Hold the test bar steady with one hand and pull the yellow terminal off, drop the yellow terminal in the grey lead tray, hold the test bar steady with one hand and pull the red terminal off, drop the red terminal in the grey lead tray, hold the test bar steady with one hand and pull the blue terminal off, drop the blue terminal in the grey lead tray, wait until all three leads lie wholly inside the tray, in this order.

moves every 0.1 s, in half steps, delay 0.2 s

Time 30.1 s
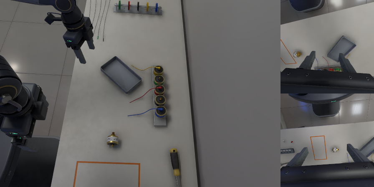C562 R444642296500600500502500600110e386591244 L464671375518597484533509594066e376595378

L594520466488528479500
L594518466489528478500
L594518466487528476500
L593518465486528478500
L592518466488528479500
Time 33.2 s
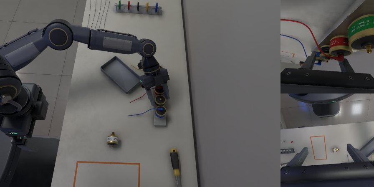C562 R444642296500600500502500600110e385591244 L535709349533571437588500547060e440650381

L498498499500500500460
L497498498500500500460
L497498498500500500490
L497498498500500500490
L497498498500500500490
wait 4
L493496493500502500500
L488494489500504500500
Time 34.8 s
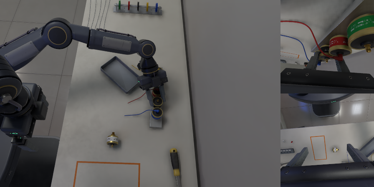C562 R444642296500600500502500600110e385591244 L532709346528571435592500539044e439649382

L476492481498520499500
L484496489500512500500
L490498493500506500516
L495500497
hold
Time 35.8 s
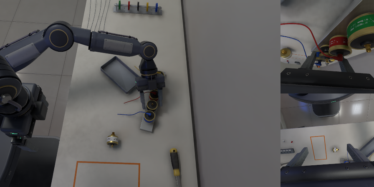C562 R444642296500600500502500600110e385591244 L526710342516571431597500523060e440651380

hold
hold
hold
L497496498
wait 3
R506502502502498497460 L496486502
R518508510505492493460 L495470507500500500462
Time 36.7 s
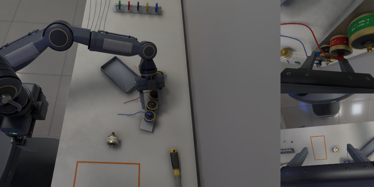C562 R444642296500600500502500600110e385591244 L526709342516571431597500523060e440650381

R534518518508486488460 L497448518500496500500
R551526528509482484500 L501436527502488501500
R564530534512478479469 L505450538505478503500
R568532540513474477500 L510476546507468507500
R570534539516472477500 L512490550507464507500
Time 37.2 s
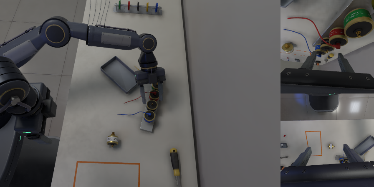C562 R453646301509599506490495599076e389592246 L526699347520572433596500528046e437643382

R572534540516472477500 L513490548508464506500
R570532539514474476500 L513490548508464506500
R569532541514474476500 L513490548508464506500
R569532541516472477500 L512490550508464506500
R571532542516472477500 L512488550508464506500
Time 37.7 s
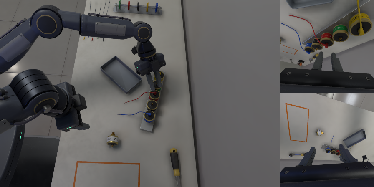C562 R473656312525594522464488593067e398596249 L531696360535577447581503558022e433636384

R571530542514474476500 L512490550508462506500
R568530542514474476500 L509490550508464506500
R569532541517472475500 L509490547508466506500
R569532541517472475500 L509490540507470505500
R568530540516474477500 L505492528506478502500
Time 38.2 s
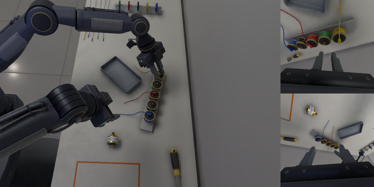C562 R492665323536584541440487579067e411603250 L534694374545583467557502582022e431631381

R566530541514474476500 L502494518504486501500
R568540542514472476500 L500496507
R566552541515474479500
R563570539514476480500
R557580534513480482500
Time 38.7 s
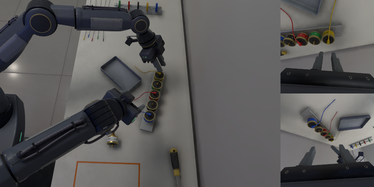C562 R508673333539571559422492562067e425615250 L536693380548585476545500589022e431630380

R548582529510484485500
R540576523508486488500
R526556515506490492500
R513532509505496493500
R505512503
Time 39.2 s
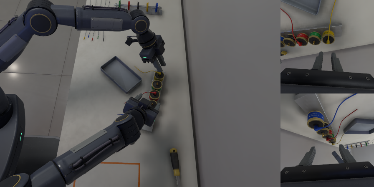C562 R524695342536559572411499545067e443644252 L536693380548585476545500589022e431630380

hold
hold
hold
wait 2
R495496497
hold
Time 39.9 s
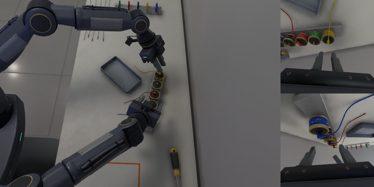C562 R525698343537557573410500545067e444646252 L536693380548585476545500589022e431630380

hold
hold
R500508500500498500494 L497510498
R502518504 L497522498500498500500
R504536508500498500500 L496538499
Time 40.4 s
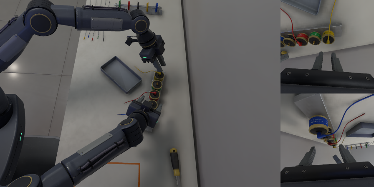C562 R525698343536557573410500544067e444646252 L536693380548585476545500589022e431630380

R505544511 L496544499
R503540509 L497540498
R501528506 L497530498
R499512502 L497512498
L497502498
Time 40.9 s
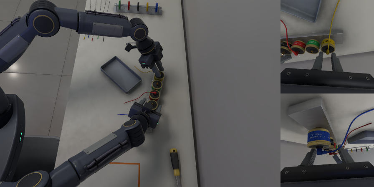C562 R527708346535557574410500543061e446654255 L535704380548585477544500590022e432633381

hold
R497496498500500500460 L497498498500500500478
R498498499500500500460
R498498499500500500460
hold
R497498498500500500460
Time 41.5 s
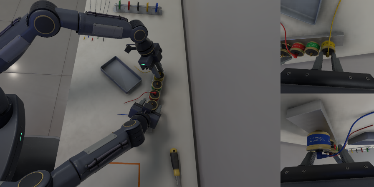C562 R527709346535557574410500543060e446655256 L535705380548585476544500590022e432633382

R497498498500500500490 L498496496
R497498498500500500490
R497498498500500500490
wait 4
R496504499 L498492496
R497512501 L498490496500502500500
L498488496500516500500
L498488496498532499500
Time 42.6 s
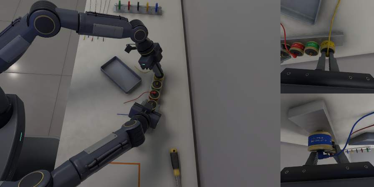C562 R527709346535558574410500543045e446655256 L535705380548585477544500590009e432633382

R497512501500500500500 L499486494498538499500
L498486496499536497500
L499486494499508497500
L498486496498478499500
L498486496498464499500
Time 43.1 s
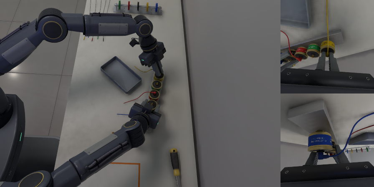C562 R527709346536557574410500543045e446655255 L535704380540585467564500577009e435641383

L498486496499462497500
L498486496499460497500
L499486497498460499500
L499486497498460499500
L498486496498460499500
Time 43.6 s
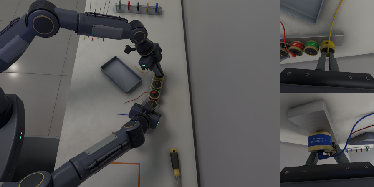C562 R527709346535557575410500543045e446656255 L535704381549585481537499593009e432632380

L498486496498460499500
L498486496498460499500
L498486496499460497500
L498484496499466497500
L498484496499492497500
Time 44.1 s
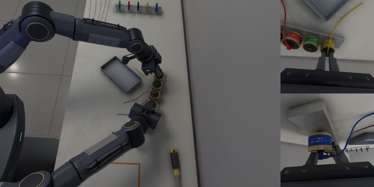C562 R527709346535556575410500543045e446656255 L535704381552585502497499600009e432625368

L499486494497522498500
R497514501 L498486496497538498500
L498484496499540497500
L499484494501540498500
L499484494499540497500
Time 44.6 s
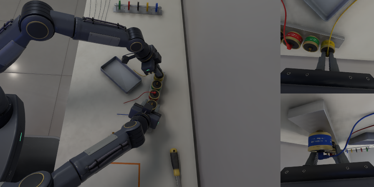C562 R527709346535557575410500543045e446656255 L535704381552585493512500599009e431627374

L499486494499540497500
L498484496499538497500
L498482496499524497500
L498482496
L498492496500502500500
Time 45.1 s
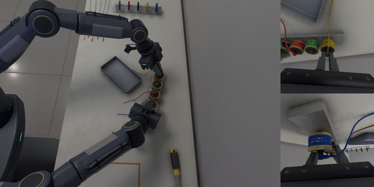C562 R527709346535557574410500543045e446656255 L535703380548585478542500591009e432632381

hold
hold
hold
hold
hold
R497506498 L496486499
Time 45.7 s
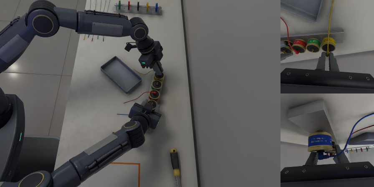C562 R527709346535557574410500543045e446656256 L535701380548585477544500590009e432633381

R497498498 L491470499501500498500
L484444499
L473420496504502498500
L459410493507504497500
L442414489508504496500
L419444490509504497500
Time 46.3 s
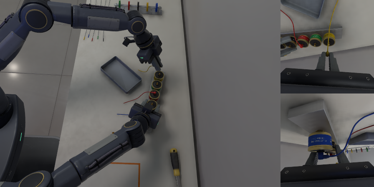C562 R527709346535557574410500543045e446655255 L531689380549585478544498590009e424622381

L406480488511504495500
L419512487515504493500
L438532491518502491500
L464548492521502490500
L482556495522502489500
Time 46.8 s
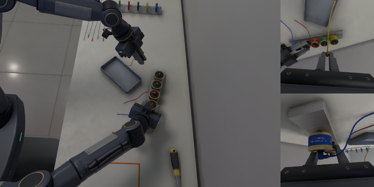C562 R527709346535557574410500543045e446655256 L512681377553584486547485587009e405606380

L495558497524500487500
L497560498524500487500
L497560498525500488500
L497558498524498487500
L496558495524500487500
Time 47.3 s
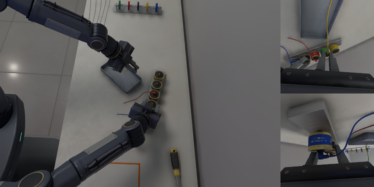C562 R527709346535557574410500543044e446655256 L508695377561579500545465582009e407605375

L498552496522500489500
L498540496518500491500
L498522499512500494515
L497510501505500496513
hold
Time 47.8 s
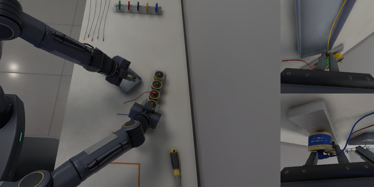C562 R527709346535557574410500543044e446655256 L508710376569570516540444573009e420609351

hold
hold
hold
hold
hold
